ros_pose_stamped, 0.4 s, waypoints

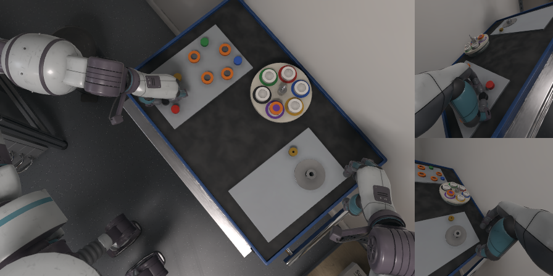R 771 -225 155, 1 0 -100, 82 57 1, 46, tips 21 25 153, 34 92 155, 9 91 155. L 573 275 10, 1 0 -100, -90 45 -1, 8, tips 24 -37 132, 27 -76 134, 9 -54 90. Base. Camera 486 -25 1042, 10 13 -99, 77 -63 0
right_pose: {position: {x: 0.7705, y: -0.2246, z: 0.1548}, orientation: {x: 0.461, y: 0.887, z: 0.004, w: 0.002}}
right_gripper: {position: 0.0465}
right_thumb: {thumb_x: 0.0210, thumb_y: 0.0245, thumb_z: 0.1527}
right_index: {index_x: 0.0339, index_y: 0.0916, index_z: 0.1551}
right_middle: {middle_x: 0.0093, middle_y: 0.0912, middle_z: 0.1547}
left_pose: {position: {x: 0.5732, y: 0.2751, z: 0.0097}, orientation: {x: -0.526, y: 0.850, z: -0.002, w: 0.002}}
left_gripper: {position: 0.0078}
left_thumb: {thumb_x: 0.0243, thumb_y: -0.0367, thumb_z: 0.1323}
left_index: {index_x: 0.0267, index_y: -0.0760, index_z: 0.1343}
left_middle: {middle_x: 0.0085, middle_y: -0.0538, middle_z: 0.0897}
base: {forward: 0.0000, left: 0.0000, turn_left: 0.000}

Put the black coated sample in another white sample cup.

right_pose: {position: {x: 0.7702, y: -0.2249, z: 0.1550}, orientation: {x: 0.461, y: 0.887, z: 0.004, w: 0.002}}
right_gripper: {position: 0.0469}
right_thumb: {thumb_x: 0.0212, thumb_y: 0.0243, thumb_z: 0.1527}
right_index: {index_x: 0.0339, index_y: 0.0918, index_z: 0.1550}
left_pose: {position: {x: 0.5733, y: 0.2739, z: 0.0202}, orientation: {x: -0.526, y: 0.850, z: -0.003, w: 0.002}}
left_gripper: {position: 0.0000}
left_thumb: {thumb_x: 0.0258, thumb_y: -0.0507, thumb_z: 0.1268}
left_index: {index_x: 0.0289, index_y: -0.0620, index_z: 0.1283}
left_middle: {middle_x: 0.0086, middle_y: -0.0538, middle_z: 0.0836}
base: {forward: 0.0000, left: 0.0001, turn_left: 0.000}
